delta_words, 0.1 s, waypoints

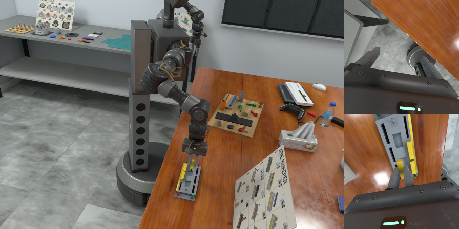R 160 886 1011, 0 100 1, -97 0 23, 13. L 239 783 2244, 0 100 0, 23 0 -97, 110. Base. Camera 975, 4 53 85, 100 -7 0

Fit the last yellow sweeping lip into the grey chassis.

R left 26 down 10 near 40 tipaway 0 close 13 L up 1 B500500501
